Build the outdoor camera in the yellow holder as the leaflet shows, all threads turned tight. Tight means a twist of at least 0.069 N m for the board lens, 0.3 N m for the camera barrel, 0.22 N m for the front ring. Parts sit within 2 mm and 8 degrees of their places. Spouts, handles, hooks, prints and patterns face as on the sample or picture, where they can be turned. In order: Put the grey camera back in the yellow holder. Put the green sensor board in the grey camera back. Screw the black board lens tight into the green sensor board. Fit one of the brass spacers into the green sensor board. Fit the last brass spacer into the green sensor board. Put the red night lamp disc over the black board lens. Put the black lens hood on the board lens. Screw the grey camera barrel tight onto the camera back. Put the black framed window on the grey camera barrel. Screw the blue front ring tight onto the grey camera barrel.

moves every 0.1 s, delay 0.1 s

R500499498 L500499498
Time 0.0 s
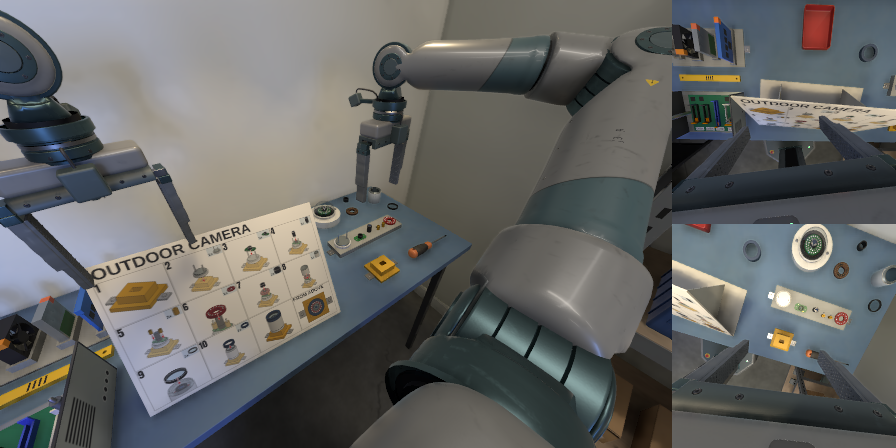C537 R528573380500600500571500570128e604508342 L422569314500600500572500570128e374515245

B499495500
B495484500
B491469501
B488457501
B487451500
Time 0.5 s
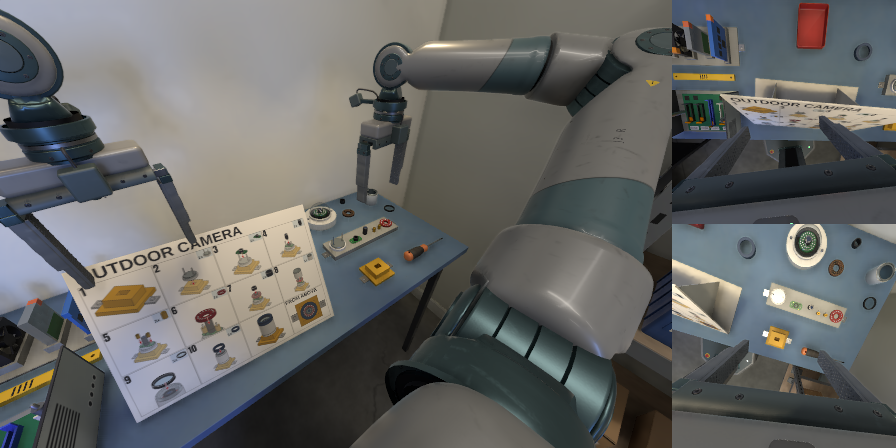C537 R528572380501600500572499570128e606508343 L422569314501600500572499570128e375515246

B487454500
B489463501
B493477501
hold
hold
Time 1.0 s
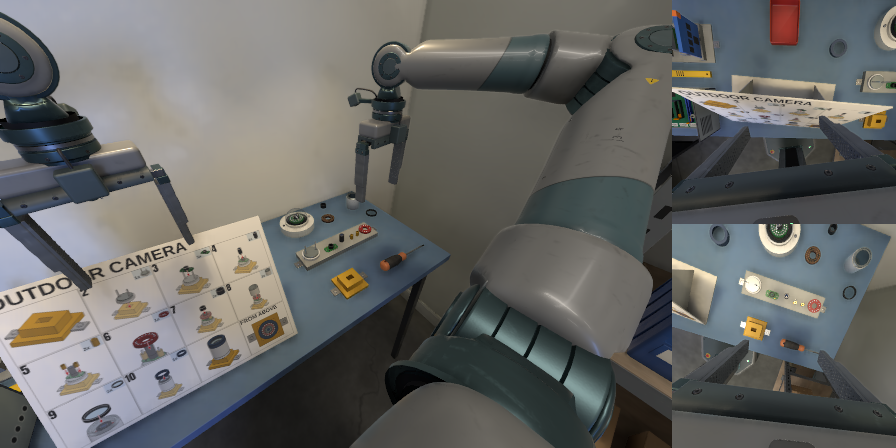C537 R526573379499600499572501570128e601507341 L421568313500600500572501570128e371515243

B501501500
B500498500
B499496499
B498495499
B498494500
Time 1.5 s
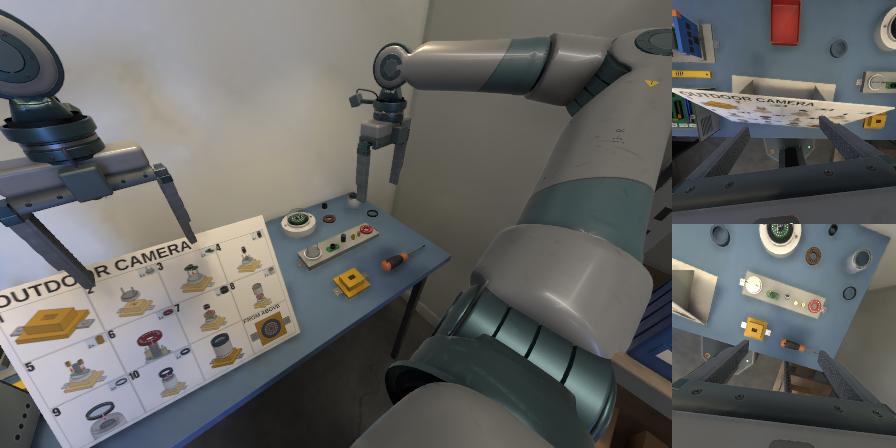C537 R528573380500600500572500570128e604508342 L422569314500600500572500570128e374515244

B498493501
B498493501
B498493500
B498493500
B498492500
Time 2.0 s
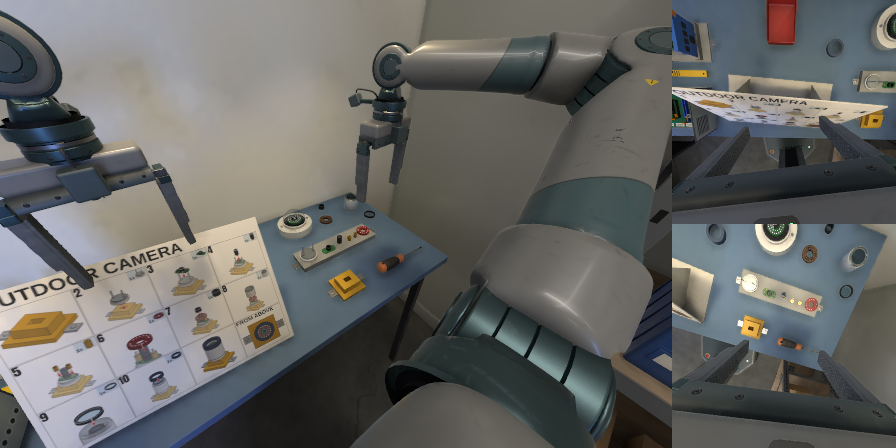C537 R528573380500600500572500570128e604508342 L422569314500600500572500570128e374515245

B498491500
B497490500
B497490500
B497490500
B497489500
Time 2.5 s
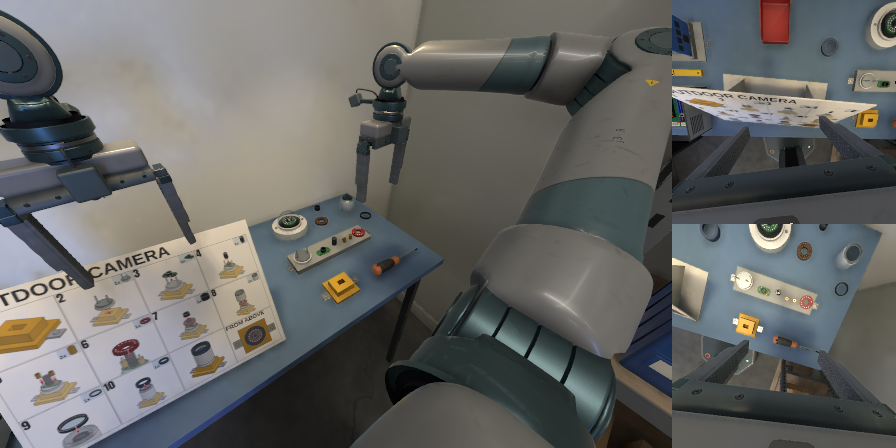C537 R528573380500600500572500570128e603508342 L422569314500600500572500570128e373515244

B497489500
B497489500
B497490500
B497490500
B497490500
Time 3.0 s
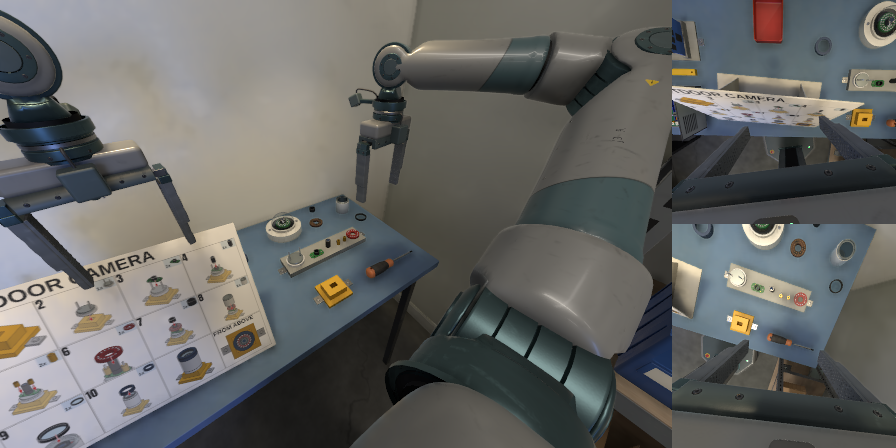C537 R528573380500600500572500570128e603508342 L422569314500600500572500570128e373515244

B497490501
B498490501
B498491500
B498491500
B497492500
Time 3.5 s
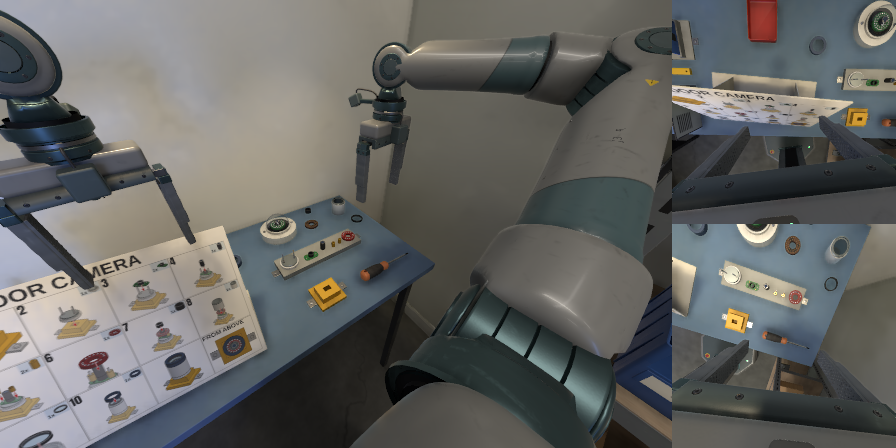C537 R528573380500600500572500570128e604508342 L422569314500600500572500570128e374515244

B498492500
B498493500
B498494500
B498495500
B499496500
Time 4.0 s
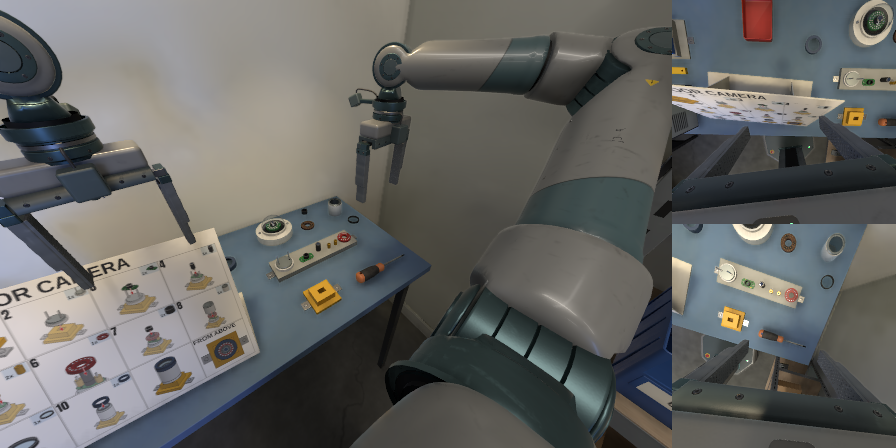C537 R528573380500600500572500570128e604508342 L422569314500600500572500570128e374515244

B499496500
hold
B500498500
hold
hold
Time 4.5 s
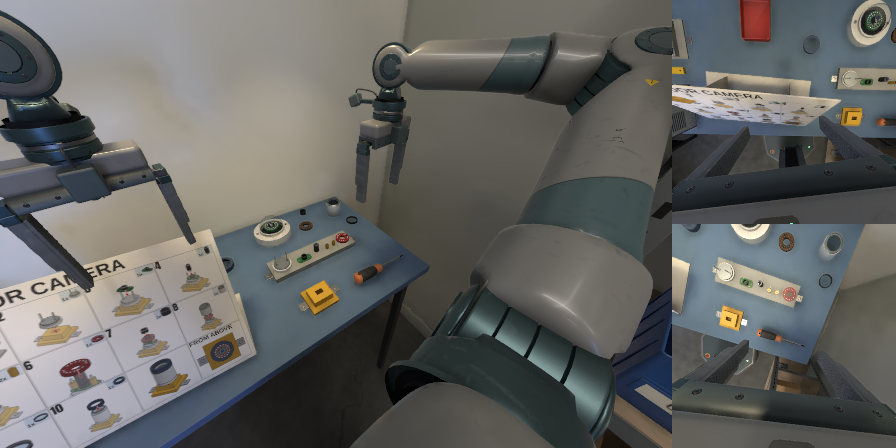C537 R528573380500600500572500570128e604508342 L422569314500600500572500570128e374515245

hold
hold
hold
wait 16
R501500499500500501500
R502501500
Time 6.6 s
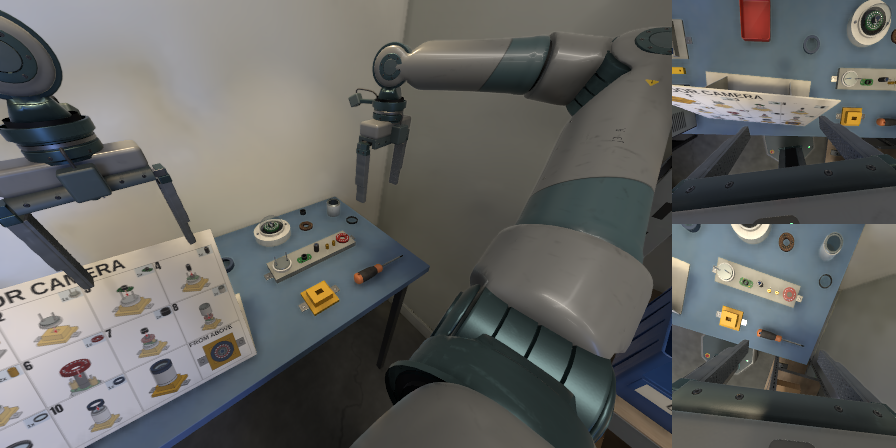C537 R528573380500600500571500570128e604508342 L422569314500600500572500570128e374515245

R504502501500500502500
R505503501500500503500
R506505502500500504500e510514500
R506507502500499505500e511517500
R506508503499499506500e512519500
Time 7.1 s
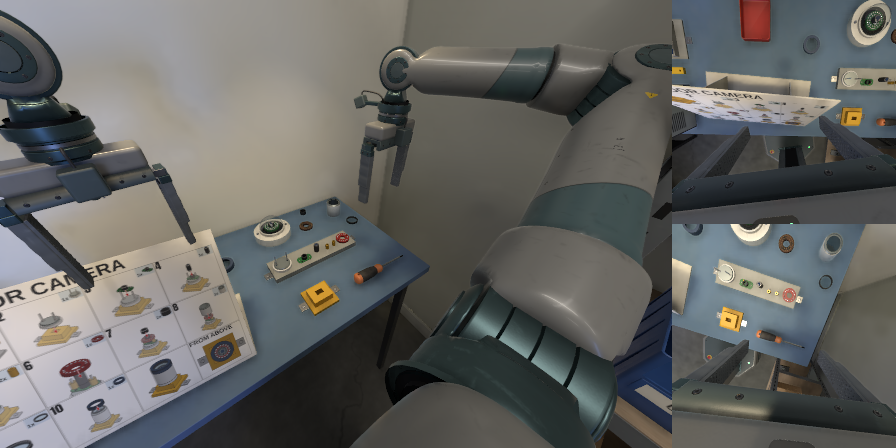C537 R529574381496600499571503570128e607512342 L422569314500600500572500570128e374515244

R501499498500500500500
hold
hold
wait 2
B499500503
B495499516
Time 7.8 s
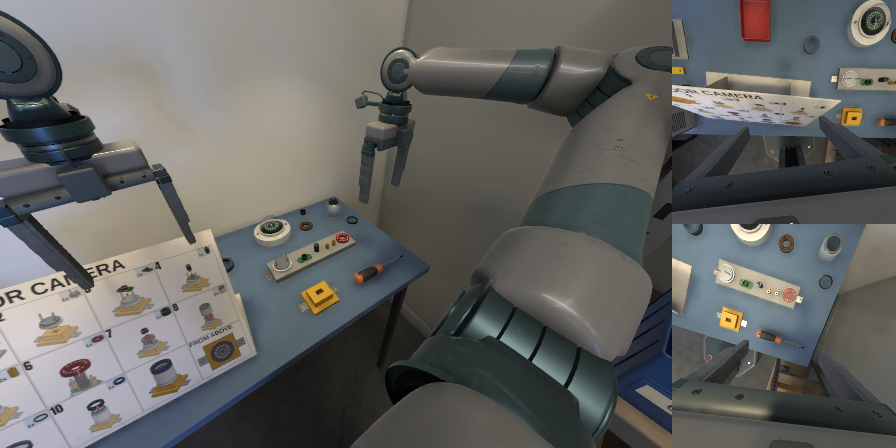C537 R529574381496600499571503570128e607513342 L422569314500600500572500570128e374515245

B488498534
B483497549
R500497496 B482497553
B485498546
B490499530
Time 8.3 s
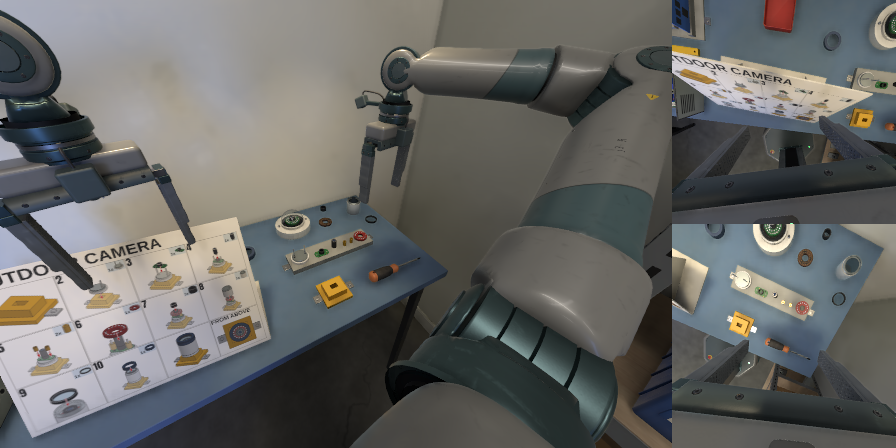C537 R529574381496600499571503570128e607513342 L422568313500600500572500570128e374515244

hold
hold
hold
hold
hold
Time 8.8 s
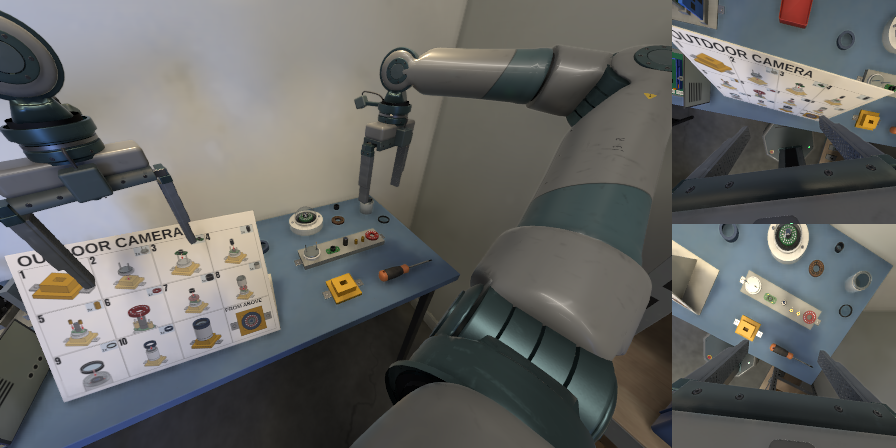C537 R529575381496600499571503570128e607512342 L422569314500600500572500570128e374515244

hold
hold
hold
hold
hold
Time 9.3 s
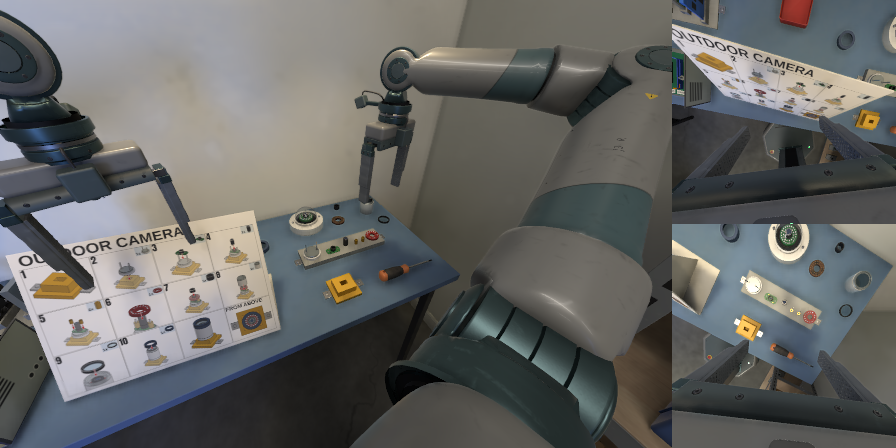C537 R529574381496600499571503570128e607512342 L422569314500600500572500570128e374515245

R501499498
R503500498
R505503500500500501500
R506505501499499502500e506509500
R508507501
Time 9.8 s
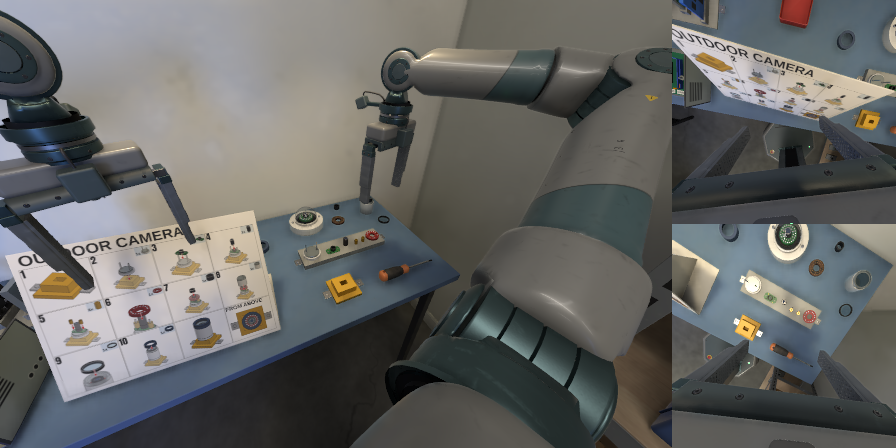C537 R530575381496600499571503570128e608513342 L422569314500600500572500570128e374515245

R509508501499499502500
R510510501499499503500e509517500
R510513501498498503500e510520501
R510515502498497504500e510522501 L500499498
R509518502498496504500e510526502
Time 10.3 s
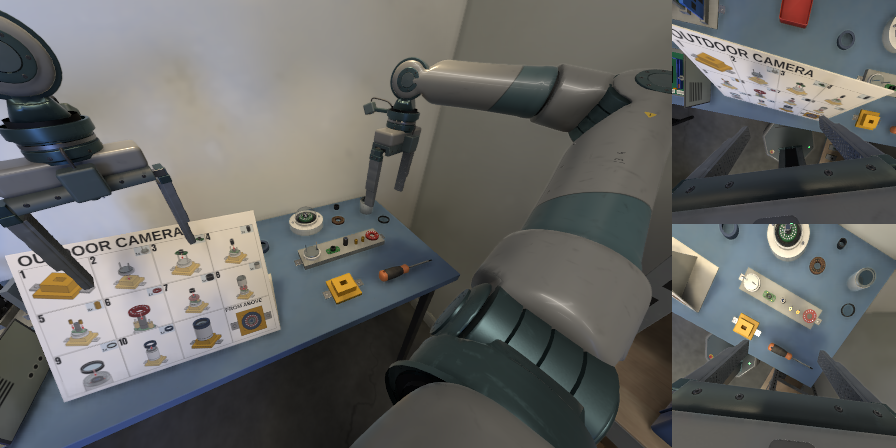C537 R534579382492600497570508571128e613522342 L422569314500600500572500570128e374515245

R507520502498496504500e510529503
R505522501498495504500e508532505
R502524500497494504500e506534507
R499526500497493504500e504535508
R496527499497492505500e501538510
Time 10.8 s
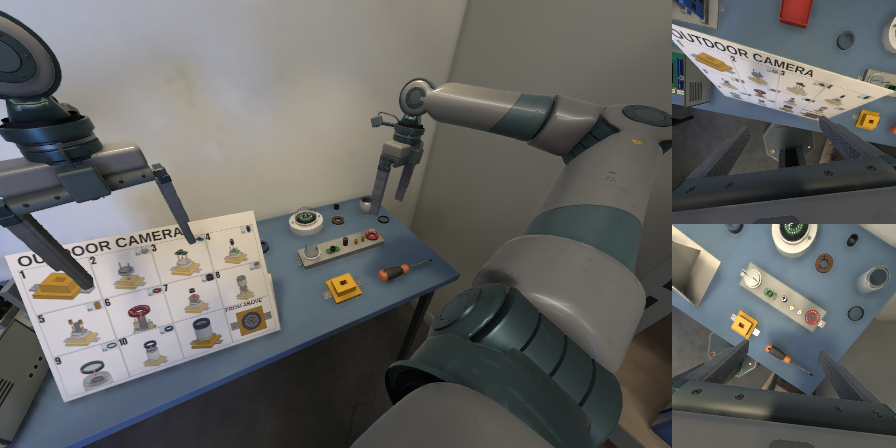C537 R536587384486599493565514575128e616531342 L422569314500600500572500570128e374515245

R492528499498490505500e498540512
R487528498498489505500e495541514
R483528498498488504500e491541517
R478527497498487504500e486540520
R474526497499485504500
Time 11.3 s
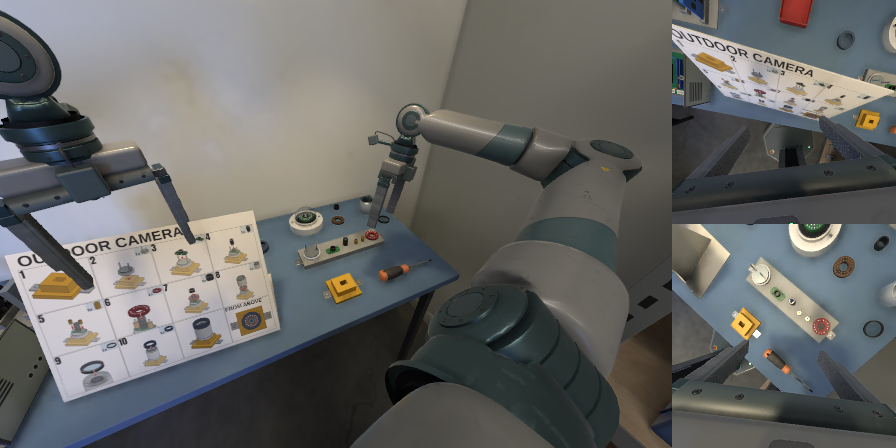C537 R532600384481597486551522583128e615549348 L422569314500600500572500570128e373515245

R470524496500484504500
R467522496501483503500e475531522 Le501501502
R465519496501483503500e472527524
R462516496502482502500e468523525
R458514495503480502500e465518526
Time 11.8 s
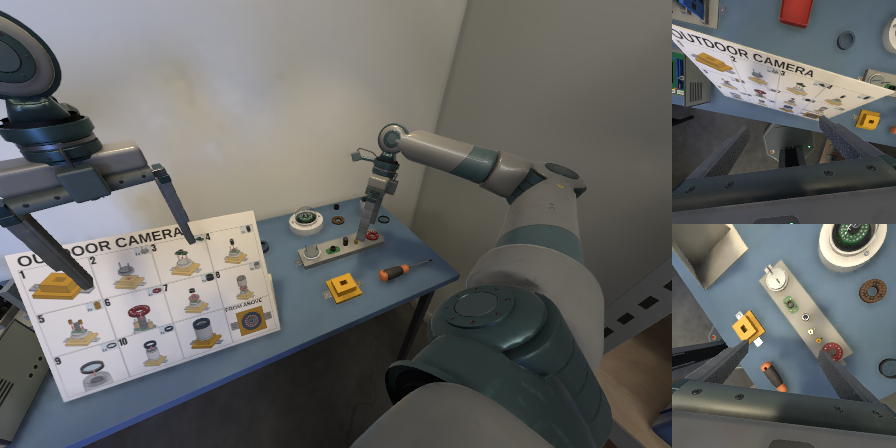C537 R520610383480596481531524592128e605561356 L422569314500600500572500570128e374515244

R459510495503480501500e463515525
R461507496504481501500e464509523
R462504496505481500500e461505523
R464502497506481499500e463500521
R465499497506482498500e463497520
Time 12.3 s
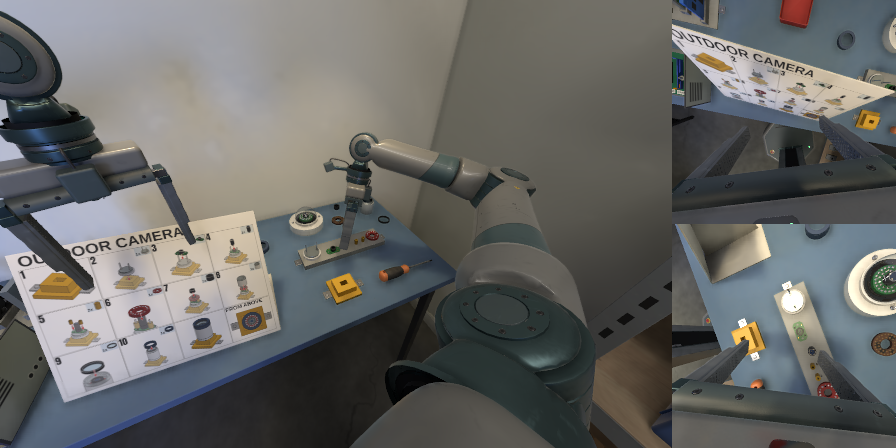C537 R505614382483597481507521598128e594565364 L422569314500600500572500570128e374515244

R467497498507483498500e464494518
R469495498507484498500e466491516
R472493499507484498500e466487515
R475492499507485497500e469484513
R478491500507486497500e470484512
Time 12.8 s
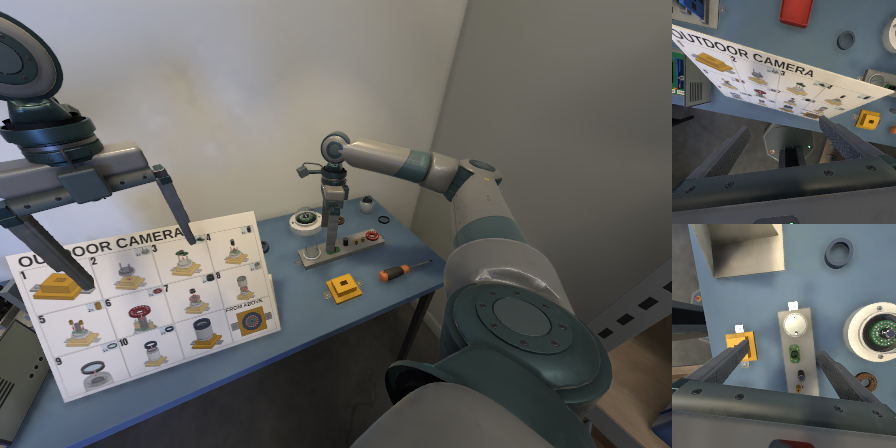C537 R491613381491599487481511597128e577560372 L422569314500600500572500570128e374515244

R480491500507488497500e472486509
R483491501507489497500e475486507
R486491501506490497500e478485506
R488491501506491497500e481485505
R490492501505493497500e484487504
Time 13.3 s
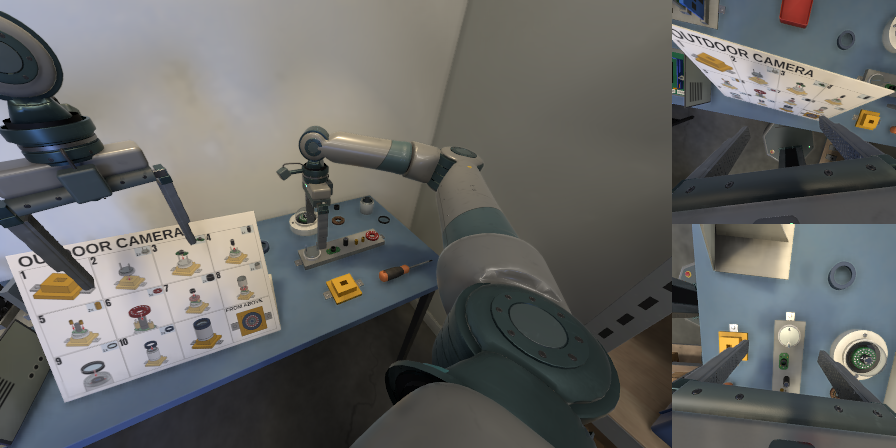C537 R484610382497600495465504594128e568554375 L422569314500600500572500570128e374515244

R492493501504494498500
R494495500503496498500
R496495500502497499500
hold
hold
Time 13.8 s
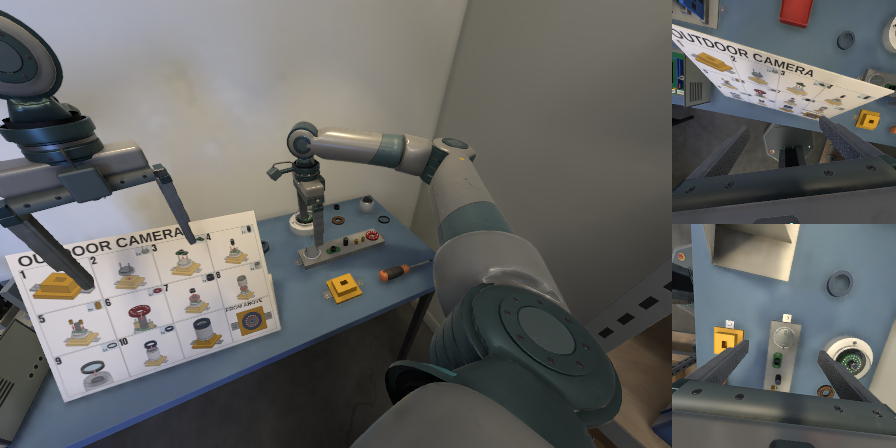C537 R481608383500600499459501591128e565551376 L422569314500600500572500570128e374515245

hold
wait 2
R499499498
R499498497
hold
R500498497
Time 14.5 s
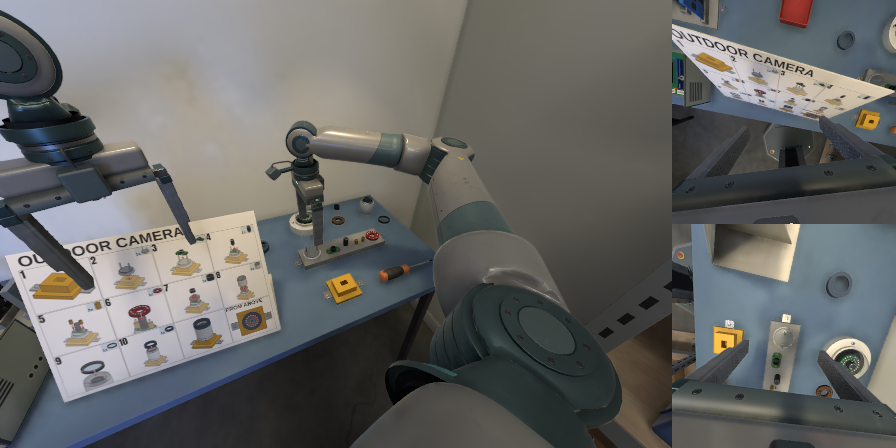C537 R480608383500600500458500591128e564551376 L422569314500600500572500570128e374515244

hold
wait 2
R500503498501500500460
R500508498501500500460
R500517498500500500460
R500525499500501500500
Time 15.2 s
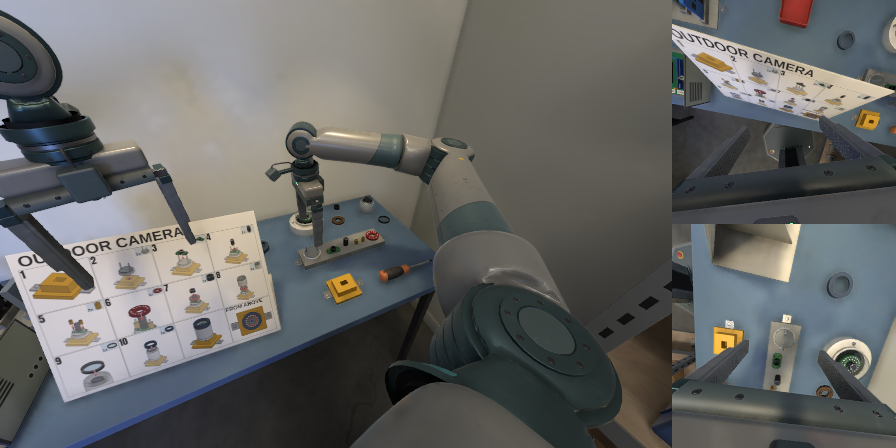C537 R480609382500600500458500591128e565552376 L422569314500600500572500570128e374515244

R500534499e498512501
R500540499501501500471e499514500
R500540499e499513501
R500537499
R500530499
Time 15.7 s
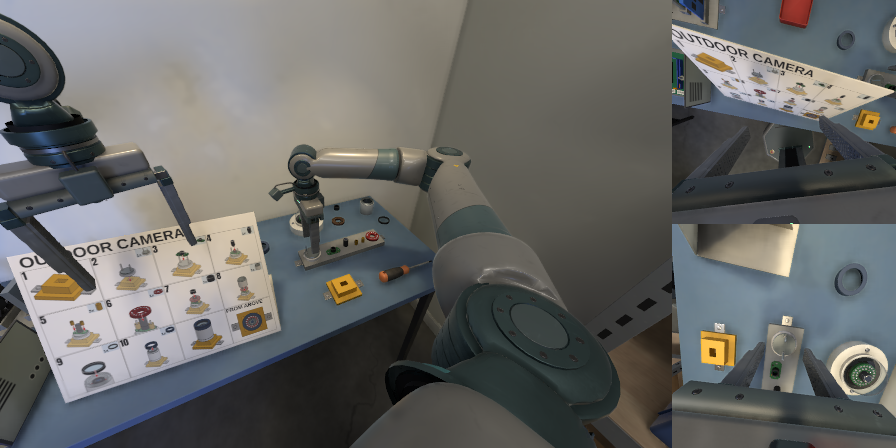C537 R480623383500600500459500591072e565557376 L422569314500600500572500570128e374515245

R500524499
R501517499
R500512498
hold
R500502499500500500500
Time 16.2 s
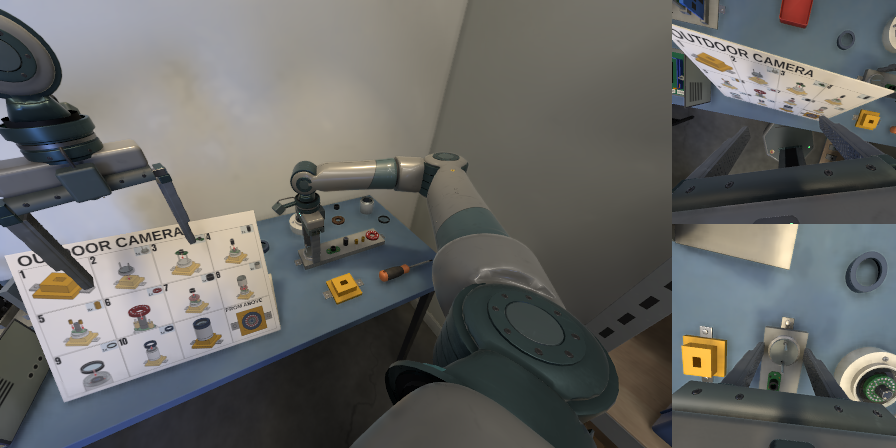C537 R480633383500600500459500591072e565560376 L422568314500600500572500570128e374515244

hold
hold
hold
R500498498500500500481
hold
hold
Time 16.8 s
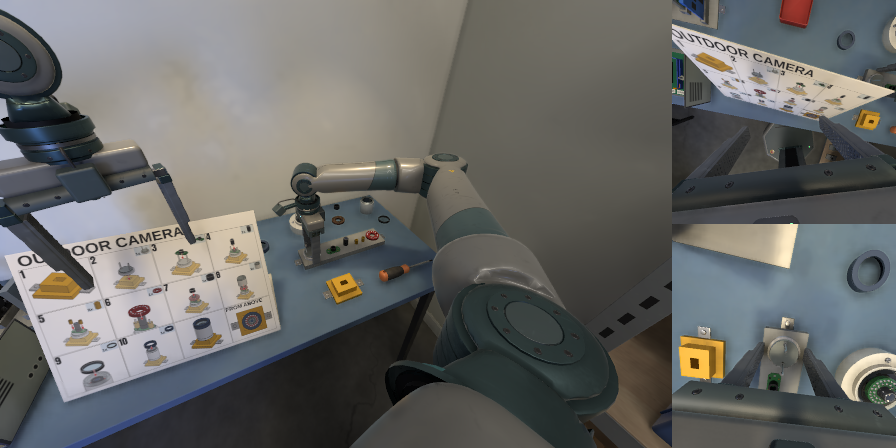C537 R480633383500600500459500591059e565561376 L422569314500600500572500570128e374515244

hold
hold
R500499499500500500495
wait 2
R500492499
R500484498
R501469497
R504460493
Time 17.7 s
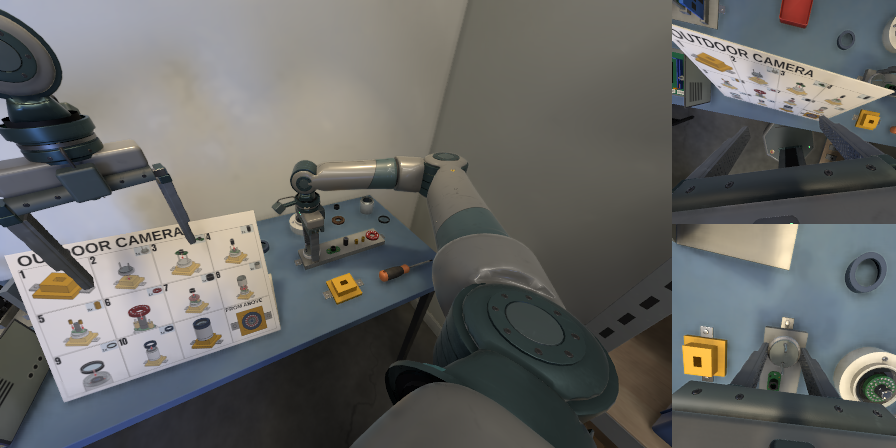C537 R480629382500600500459500591057e565559375 L422569314500600500572500570128e374515244

R515461480
R528470465e525489493
R539483452e535493489
R544491446e538497487
R545498445e539500485
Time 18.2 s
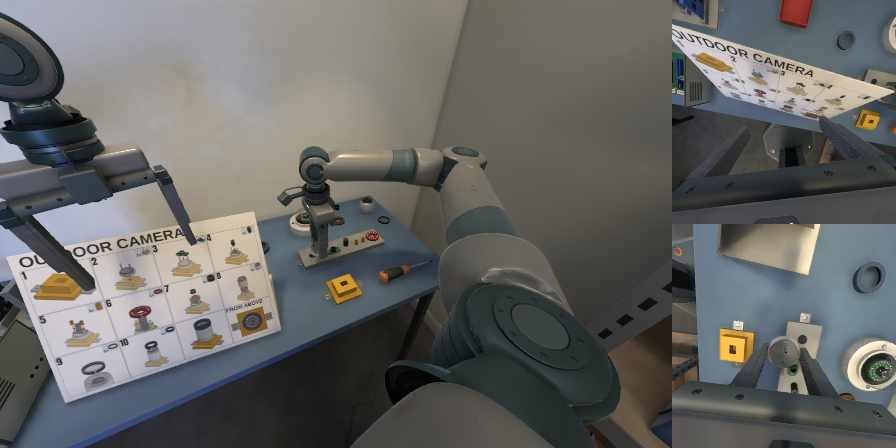C537 R489619372500600501459499591057e572556374 L422569314500600500572500570128e374515245

R543501447e536502485
R537506453e531502486
R530511462
R519514475
R510514486
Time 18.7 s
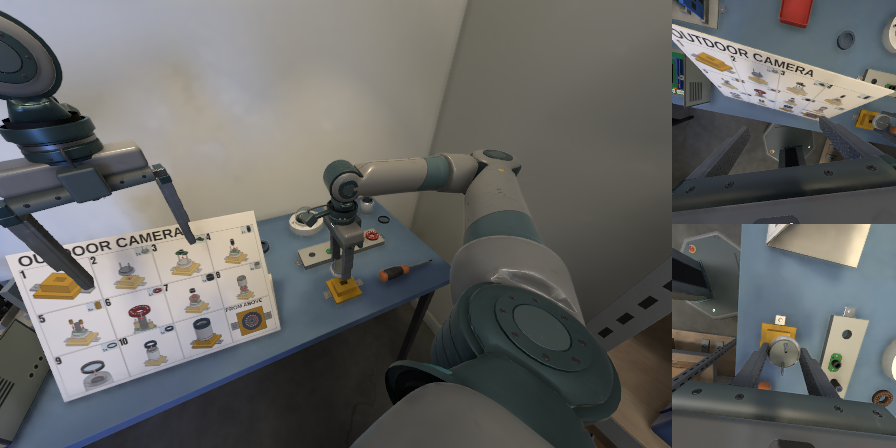C537 R504621354500600501459499591057e587556368 L422569314500600500572500570128e374515245

R504510493
hold
R500501498
hold
hold
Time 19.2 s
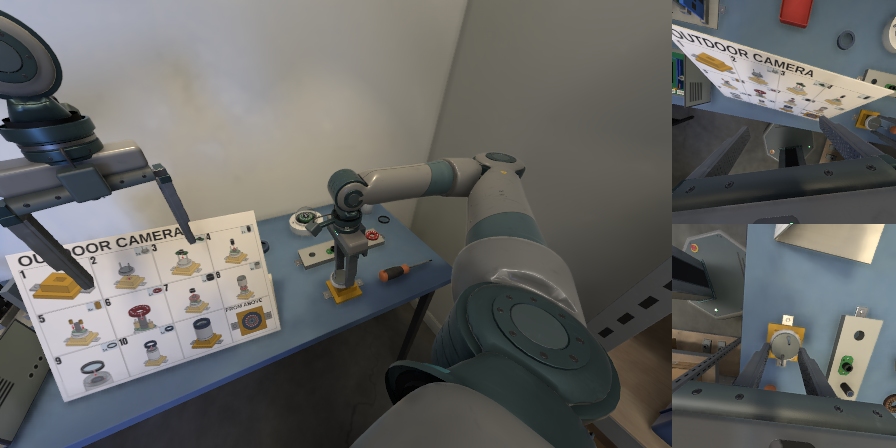C537 R506624352500600500459500591052e589557367 L422569314500600500572500570128e374515245

hold
R500499499500500500520
R500498499
hold
hold
R498498498500502500500
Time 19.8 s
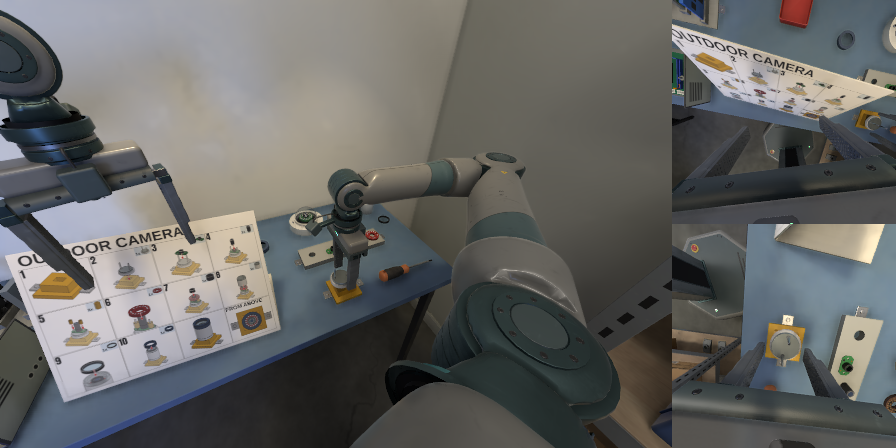C537 R506624352500600500459500591072e589557367 L422569314500600500572500570128e374515245

R496499497500504500500
R493501496500508500500
R492504496500511500500
R494506497500511500500
R497506498500509500500
